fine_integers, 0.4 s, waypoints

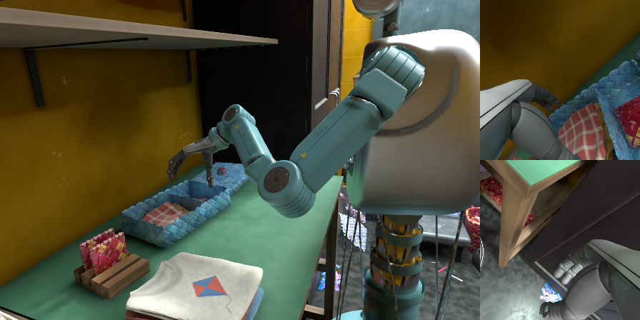R 141 -400 733, -34 0 -94, 94 0 -34, 42, tips 15 18 124, 21 75 126, 4 75 125. L 562 217 935, 21 14 -97, -97 -14 -22, 96, tips 15 13 123, 21 -106 124, 4 -106 126. Base. Camera 83 973 1258, 38 -88 -30, -92 -38 -5
14078,-40049,73273,-20320,-20333,3603,4180,1507,1826,12449,2099,7506,12568,392,7506,12537,56153,21685,93461,-21994,18883,-968,9600,1484,1252,12287,2110,-10599,12372,385,-10577,12556,0,0,0

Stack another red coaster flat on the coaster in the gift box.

14078,-40065,73280,-20320,-20334,3616,4178,1512,1829,12470,2089,7496,12612,384,7492,12500,53502,31172,95079,-25325,14855,-6101,9600,1490,1189,12351,2103,-10603,12369,389,-10595,12554,-11,0,0
